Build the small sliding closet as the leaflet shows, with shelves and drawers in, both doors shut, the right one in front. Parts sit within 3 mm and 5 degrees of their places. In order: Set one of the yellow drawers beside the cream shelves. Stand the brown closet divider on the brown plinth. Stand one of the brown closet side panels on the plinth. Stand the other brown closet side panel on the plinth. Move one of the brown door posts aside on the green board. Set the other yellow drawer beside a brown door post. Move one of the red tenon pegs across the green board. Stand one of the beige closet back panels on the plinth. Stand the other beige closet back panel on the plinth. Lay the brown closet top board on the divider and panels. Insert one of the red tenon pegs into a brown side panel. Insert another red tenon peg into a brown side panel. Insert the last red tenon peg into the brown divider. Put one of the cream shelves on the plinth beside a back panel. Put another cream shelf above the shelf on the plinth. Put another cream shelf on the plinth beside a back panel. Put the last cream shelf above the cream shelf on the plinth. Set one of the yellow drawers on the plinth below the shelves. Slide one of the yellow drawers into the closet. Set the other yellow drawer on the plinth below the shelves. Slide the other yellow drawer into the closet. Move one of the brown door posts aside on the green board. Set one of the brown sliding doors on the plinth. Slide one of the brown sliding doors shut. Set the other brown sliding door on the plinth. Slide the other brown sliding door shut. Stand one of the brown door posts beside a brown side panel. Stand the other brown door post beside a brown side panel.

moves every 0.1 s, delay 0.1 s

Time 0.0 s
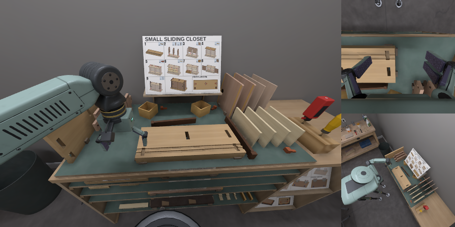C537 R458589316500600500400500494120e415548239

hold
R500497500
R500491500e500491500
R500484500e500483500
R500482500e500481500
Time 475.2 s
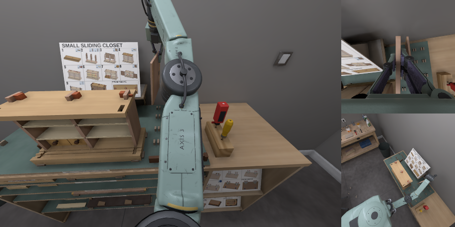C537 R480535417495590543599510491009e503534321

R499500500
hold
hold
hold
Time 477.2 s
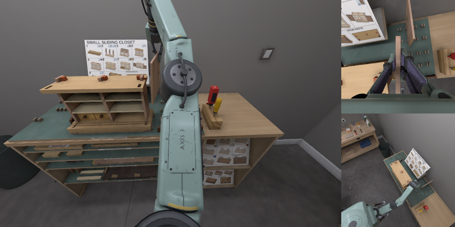C537 R480536417495590543599510491009e503533324

B446508500
B455507501
B464506501
B475504500
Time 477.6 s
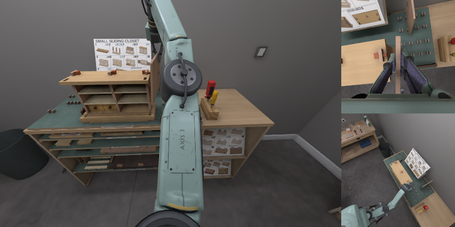C537 R480535417495590543599510491009e503534323

B488502500
hold
hold
hold
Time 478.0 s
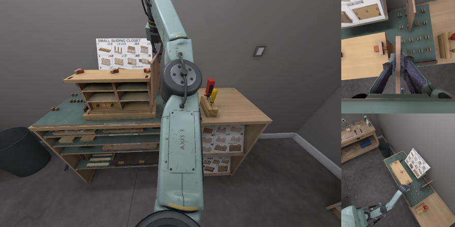C537 R480536417495590543599510491009e503534321

hold
hold
hold
hold
hold
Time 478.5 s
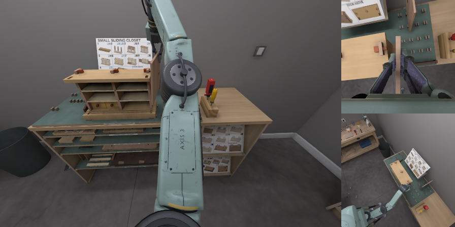C537 R480535417495590543599510491009e502534321

R505503500500502501500
R513508502501505503500
R525516503501508506500
R534523503501511508500
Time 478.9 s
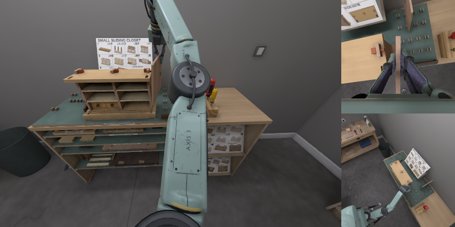C537 R487540419494589545597515482009e513536321

R540527505502514509500
R542529505502515510500
R543529505502516510500
R543527507502516509500
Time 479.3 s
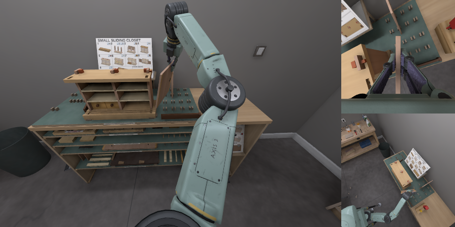C537 R502551421493586550589528465009e535545318

R543522511502517507500
R538516513501516506500
R530511510499517503500
R518508503496517501500
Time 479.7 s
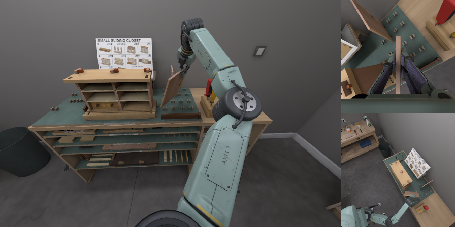C537 R518559425498585552576535445009e541549317

R507505495494518499500
R499504490493517498500
R496503487493517498500
R495504486492517498500
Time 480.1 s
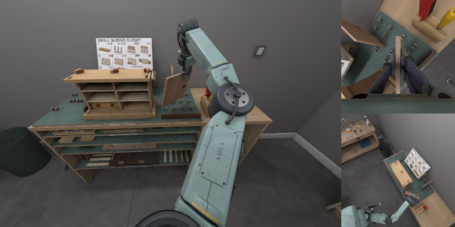C537 R519562421514590541557527422009e536546319

R496504487492516498500
R495504487492516498500
R495505487492517498500
R495505487493517498500
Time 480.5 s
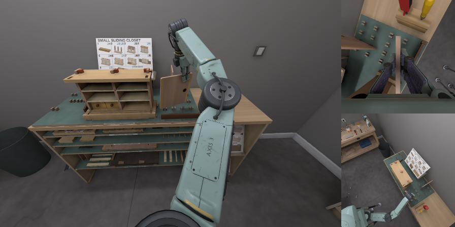C537 R518564417524593527540516410009e527545322

R495504487493517498500
R496504486492517498500
R495504486492516498500
R495504488493515498500
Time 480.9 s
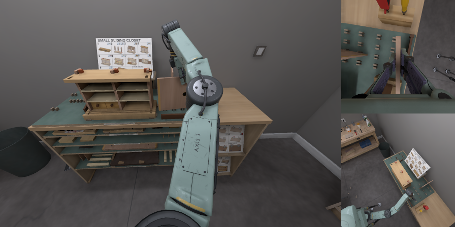C537 R515566410533594508514504401009e518545325

R493503491495511499500
R492501494497507500500e487497500
R493500497499503500500e493495498
R496499499
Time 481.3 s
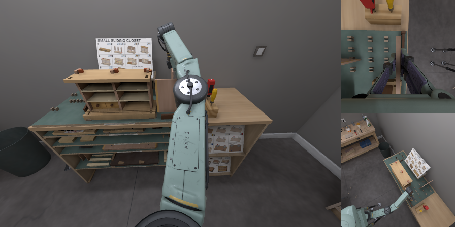C537 R513567408534594501505500400009e511544326

R497500500
R499499500
hold
hold
hold
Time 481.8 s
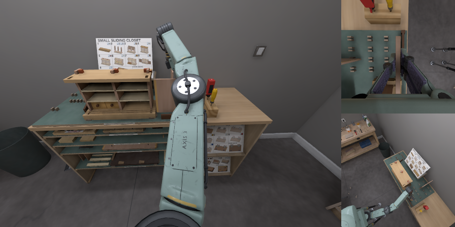C537 R512567408534594502505500400009e511544326

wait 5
R500499500
hold
hold
R499499500
R498499500
R497500500
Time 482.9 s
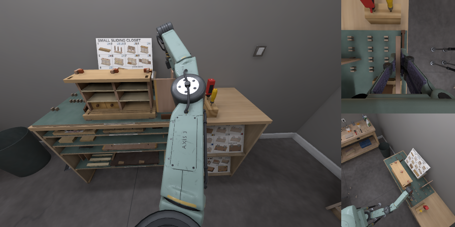C537 R512567408534594502505500400009e510544326

R496500500
R494500499
R494499499
R494499499
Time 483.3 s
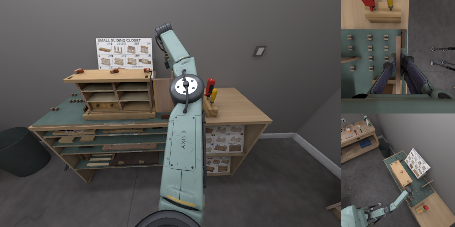C537 R510567408534594502505500400009e509544326

R494499500
R494499500
R494500500
R494500499
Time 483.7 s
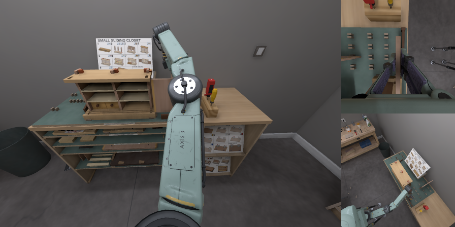C537 R508567408534594502505500400009e508544327

R494499499
R495499499
R497499500
R499499500
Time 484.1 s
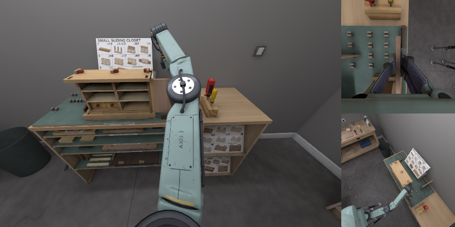C537 R506567408534594502505500400009e507544327

hold
hold
R497499500
R493499500
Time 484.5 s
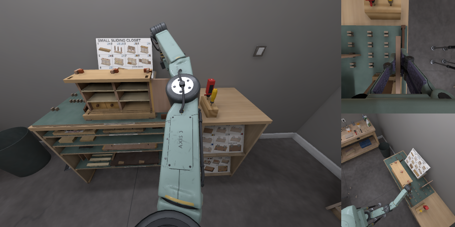C537 R505567408534594502505500400009e506544327

R486500499
R478500498
R470499498500501501500
R466499498
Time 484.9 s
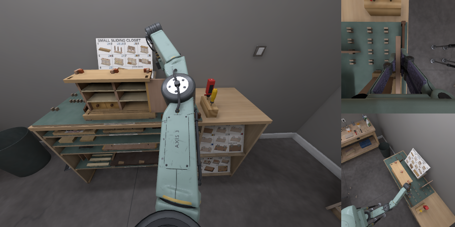C537 R495567408534594501504500400009e501544327

R464499499
R465499499
R469499499
R478499499
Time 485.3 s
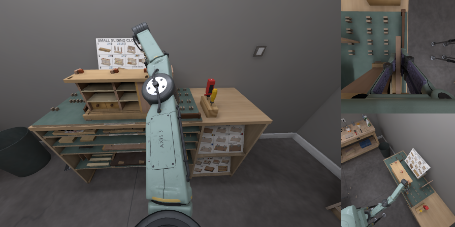C537 R481567407534594501505500400009e487544327

R488500499
R496500500
hold
hold
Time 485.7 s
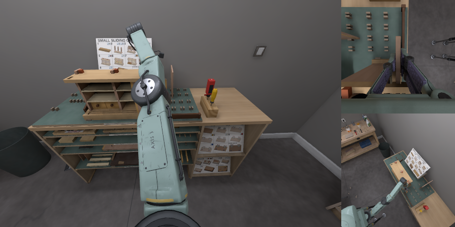C537 R479567407534594501505500400009e483545327

R500500500500500500513
hold
hold
hold
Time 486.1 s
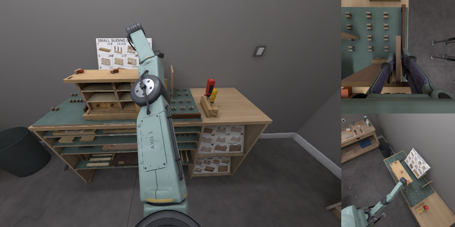C537 R479567407534594501505500400022e483545327

hold
hold
R507501500500500502500
R515501500500500506500e530489498
R529502501500500512500
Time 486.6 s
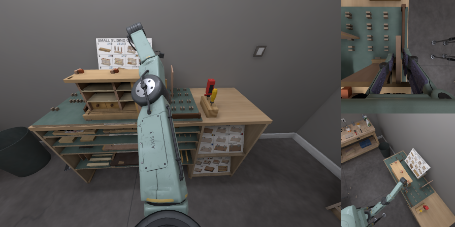C537 R481567407532595501505500400023e489543327

R539503501500500516500
R540506501500500519500
R534508501501499520500
R524513499504498520500
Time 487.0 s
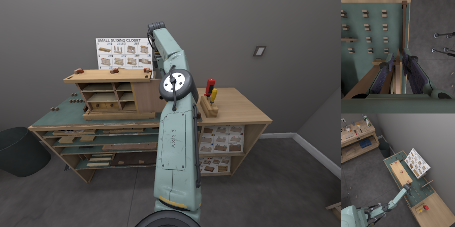C537 R497570408506600502505502400022e512541324

R513516497506497518500
R505519495507497518500e560510482
R500521495507497519500e558523483
R498521496508497518500e553530484
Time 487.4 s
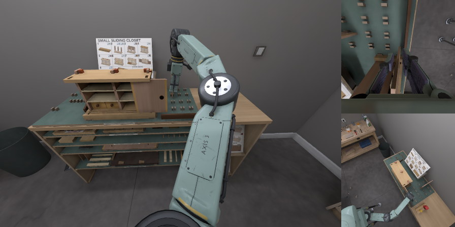C537 R501577406479597511508513401022e538545316

R498521496509497518500e549533483
R498520495509497519500
R498521495508497519500
R496521495508497517500
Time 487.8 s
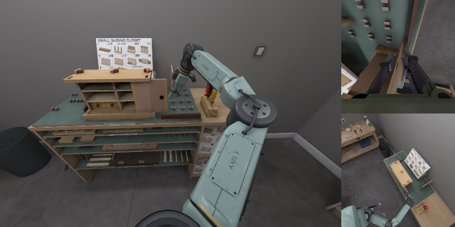C537 R500585404458588520507525404022e556558309

R494520496507497515500
R490516497504498510500
R484512498502499505500
R476508498
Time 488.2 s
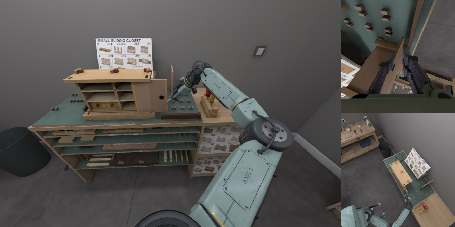C537 R495593403442577526504535406023e563569305

R471505498
R467503499
R464502499
R465500499
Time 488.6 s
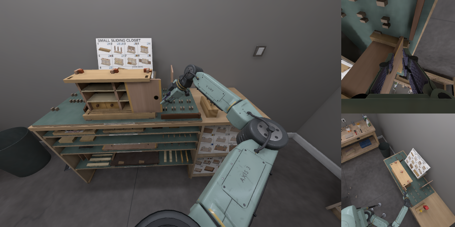C537 R483594402441577526504535406022e560568309

R464499498
R467500498
R471501499
R482500499
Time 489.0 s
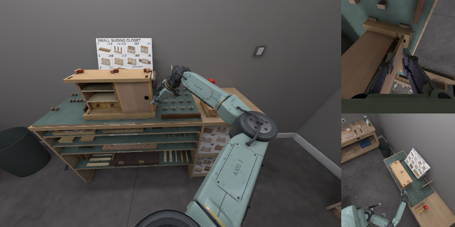C537 R469594401441577526504535406022e555565313

R491500500
hold
R499500500
hold
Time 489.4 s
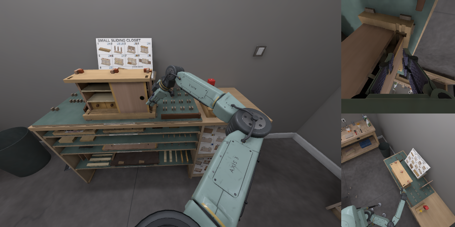C537 R466594401441577526504535406022e554565314

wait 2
R506497499
R513494498
R523489496
R531484495500499500510
